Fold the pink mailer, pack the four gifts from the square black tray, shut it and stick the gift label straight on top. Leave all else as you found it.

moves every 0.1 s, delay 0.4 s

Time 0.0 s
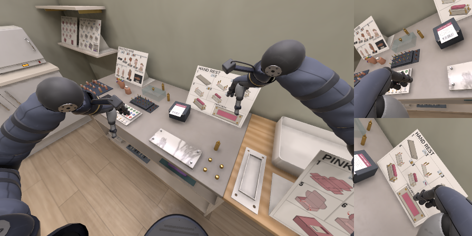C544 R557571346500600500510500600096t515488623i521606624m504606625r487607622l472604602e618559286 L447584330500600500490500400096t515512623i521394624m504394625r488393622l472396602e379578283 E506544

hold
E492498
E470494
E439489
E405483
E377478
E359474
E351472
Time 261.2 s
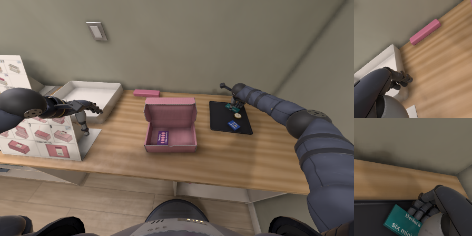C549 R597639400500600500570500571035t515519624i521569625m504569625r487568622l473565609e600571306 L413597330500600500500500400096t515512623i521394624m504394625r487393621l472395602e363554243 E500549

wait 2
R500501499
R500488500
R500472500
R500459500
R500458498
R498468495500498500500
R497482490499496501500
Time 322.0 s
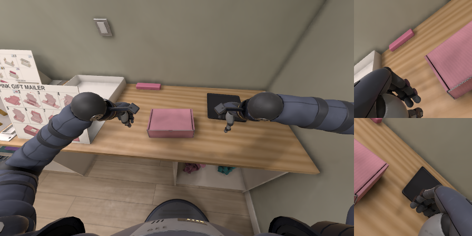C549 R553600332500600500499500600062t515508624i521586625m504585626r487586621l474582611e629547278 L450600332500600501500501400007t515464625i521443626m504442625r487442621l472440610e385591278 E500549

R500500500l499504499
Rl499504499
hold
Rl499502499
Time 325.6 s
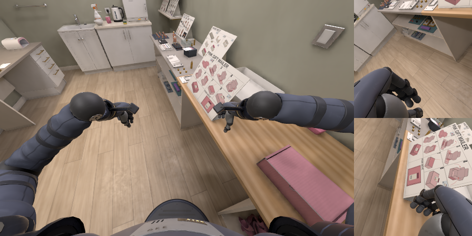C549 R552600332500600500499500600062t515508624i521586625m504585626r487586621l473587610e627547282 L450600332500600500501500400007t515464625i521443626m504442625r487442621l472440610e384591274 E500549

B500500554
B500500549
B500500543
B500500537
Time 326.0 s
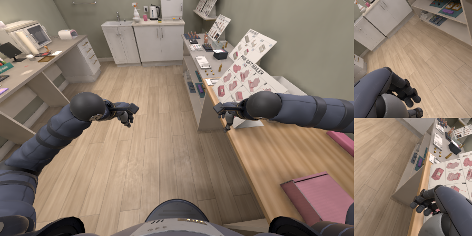C549 R552600332500600500499500600062t515508624i521586625m504585626r487586621l473587610e627547282 L450600332500600500501500400007t515464625i521443626m504442625r487442621l472440610e384591275 E500549

R501500499 L501500500 B500500530
B500500524
B500500517
R501500500 L501499500500501500500 B500500510
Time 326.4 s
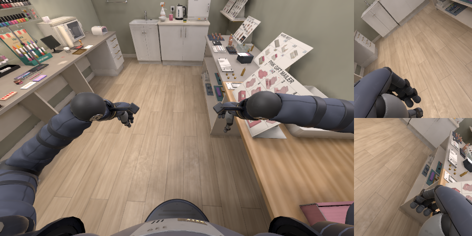C549 R552600332500600500499500600062t515508624i521586625m504585626r487586621l473587610e628547280 L450600332500600500501500400007t515464625i521443626m504442625r487442621l472440610e385591276 E500549

hold
B503500500
B508500500
L500501501 B513500500
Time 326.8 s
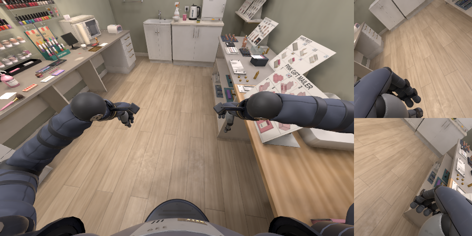C549 R552600332500600500499500600062t515508624i521586625m504585626r487586621l473587610e628547279 L450600332500600500501500400007t515464625i521443626m504442625r487442621l472440610e385591278 E500549

B518500500
R500500501 B524500500
B529500500
B533500500
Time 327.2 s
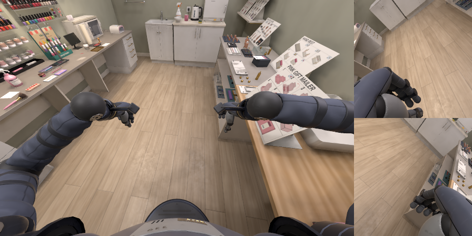C548 R552600332500600500499500600062t515508624i521586625m504585626r487586621l473587610e628547280 L450600332500600501500501400007t515464625i521443626m504442625r487442621l472440610e385591279 E500549

B537500500
B542500500
B547500500
B551500500
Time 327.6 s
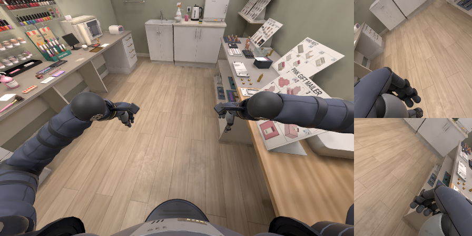C549 R552600332500600500499500600062t515508624i521586625m504585626r487586621l473587610e629547281 L450600332500600501500501400007t515464625i521443626m504442625r487442621l472440610e385591280 E500549

B554500500
B558500500
B561500501
B564500501
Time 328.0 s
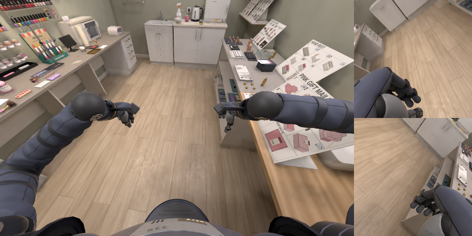C549 R552600332500600500499500600062t515508624i521586625m504585626r487586621l473587610e629547282 L450600332500600501500501400007t515464625i521443626m504442625r487442621l472440610e385591281 E500549

B567500500
B570500500
B571500500
B573500500
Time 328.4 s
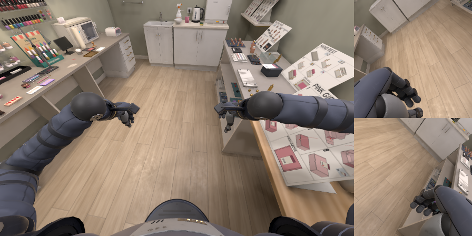C549 R552600332500600500499500600062t515508624i521586625m504585626r487586621l473587610e629547282 L450600332500600501500501400007t515464625i521443626m504442625r487442621l472440610e385591282 E500549

B574500500
B575500501
B575500501
B576500501
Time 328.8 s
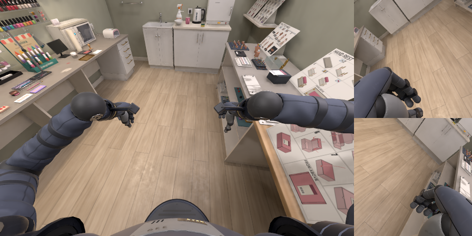C549 R552600332500600500499500600062t515508624i521586625m504585626r487586621l473587610e629547282 L450600332500600500500500400007t515464625i521443626m504442625r487442621l472440610e385591282 E500549

B576500500
B575500500
B574500500
B573500500
